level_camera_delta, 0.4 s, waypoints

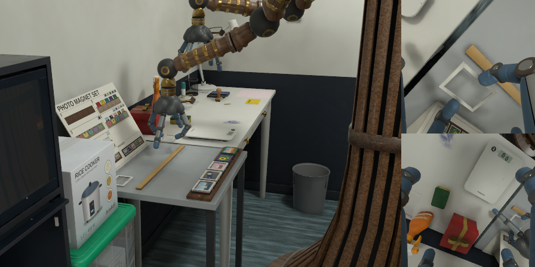R -10 329 2040, 0 100 0, -53 0 -85, 195, tips 0 -110 179, 109 0 179, 0 109 179, -109 0 179. L -130 580 1768, 0 100 1, 95 0 -30, 50, tips 0 35 165, 138 0 164, 0 -34 164, -135 0 166. Base. Camera 631, 0 30 95, 100 0 0

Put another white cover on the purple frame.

R500500500500500500500 L618498411499499499497t500499500i502500499m500503499r500500500 B500500500
